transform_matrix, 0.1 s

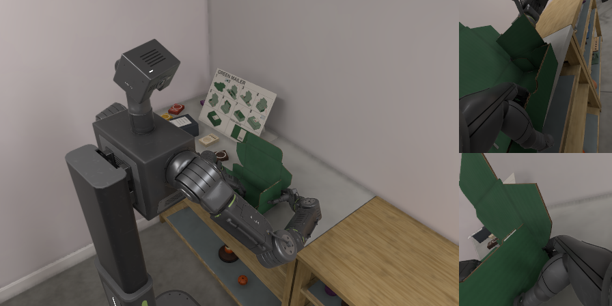R 491 -148 57, -36 84 -41, 93 33 -15, 81, tips 14 -5 103, 18 90 104, 3 90 106, -11 90 102, -24 88 86. L 402 -8 14, 0 -4 -100, -69 72 -3, 57, tips 13 -5 104, 18 -73 106, 3 -76 105, -10 -74 102, -24 -76 91. Base. Camera -383 -779 1053, 57 57 -59, 71 -70 0
right matrix: -0.008 0.931 -0.364 0.491 0.434 0.331 0.838 -0.148 0.901 -0.151 -0.407 0.057; gripper: 0.081; thumb: 0.014 -0.005 0.103; index: 0.018 0.090 0.104; middle: 0.003 0.090 0.106; ring: -0.011 0.090 0.102; little: -0.024 0.088 0.086
left matrix: -0.719 -0.695 -0.005 0.402 -0.694 0.719 -0.043 -0.008 0.033 -0.027 -0.999 0.014; gripper: 0.057; thumb: 0.013 -0.005 0.104; index: 0.018 -0.073 0.106; middle: 0.003 -0.076 0.105; ring: -0.010 -0.074 0.102; little: -0.024 -0.076 0.091
base: 0.000 0.000 0.000

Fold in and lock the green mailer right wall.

right matrix: -0.004 0.931 -0.365 0.492 0.433 0.331 0.839 -0.148 0.901 -0.155 -0.404 0.057; gripper: 0.079; thumb: 0.017 -0.006 0.103; index: 0.018 0.082 0.106; middle: 0.004 0.090 0.106
left matrix: -0.718 -0.695 -0.027 0.403 -0.694 0.719 -0.032 -0.007 0.042 -0.004 -0.999 0.007; gripper: 0.060; thumb: 0.013 -0.006 0.105; middle: 0.002 -0.083 0.107
